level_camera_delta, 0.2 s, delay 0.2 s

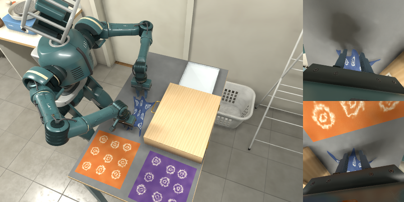R -179 1067 649, 5 99 12, -92 0 38, 32. L -108 1069 865, -3 99 -11, 96 0 -29, 38. Base. Camera 1091, -4 79 61, 100 5 0

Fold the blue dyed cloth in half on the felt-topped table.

R500504500499500500500 L501504499501500500500 B500500500
